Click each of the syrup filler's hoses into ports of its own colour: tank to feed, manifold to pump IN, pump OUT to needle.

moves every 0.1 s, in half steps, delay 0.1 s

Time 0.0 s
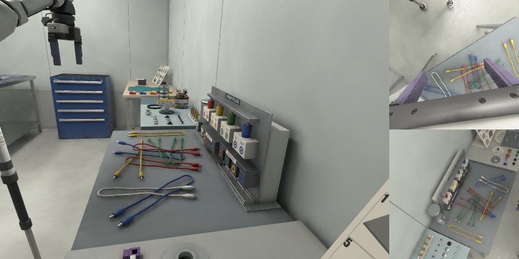C519 R385519459500600501512500599110e368505383

hold
B504502500
B515506500
B530512500
B544518500
B552522500
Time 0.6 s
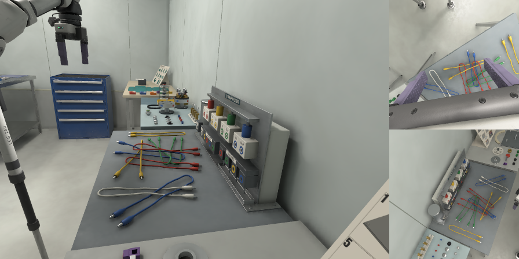C519 R393519461500600501512499599110e374505384

B555523500
B552522500
B545519500
B534514500
B519508500
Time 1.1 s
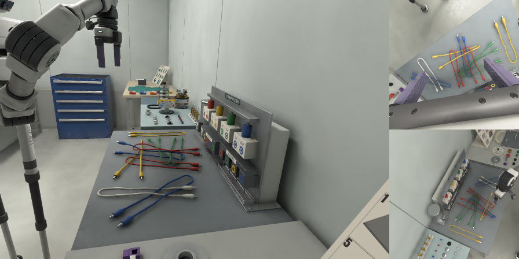C519 R421520469500600500512500599110e401505392

hold
hold
hold
hold
hold
